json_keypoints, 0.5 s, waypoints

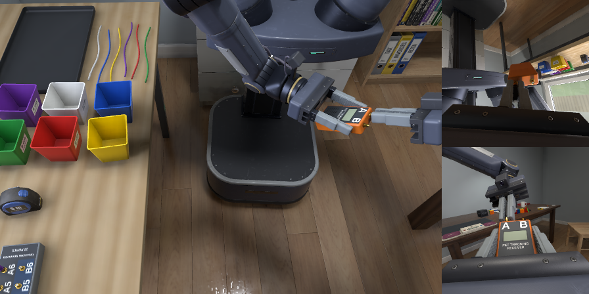R 438 87 188, 57 82 6, 82 -57 0, 60. L 448 131 211, -48 -69 -55, 72 -67 20, 8. Camera 882 -180 733, -55 0 -83, -3 100 2
{"right": {"points": [368.9, -10.9, 181.0, 405.1, 110.1, 187.7, 470.2, 64.4, 187.9]}, "left": {"points": [506.0, 213.2, 276.8, 458.3, 121.6, 214.2, 438.4, 140.1, 208.5]}}

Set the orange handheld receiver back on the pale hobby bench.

{"right": {"points": [368.9, -10.9, 181.2, 409.1, 107.2, 188.0, 466.1, 67.3, 188.2]}, "left": {"points": [506.4, 213.2, 277.1, 457.6, 128.2, 207.2, 440.4, 133.1, 216.0]}}
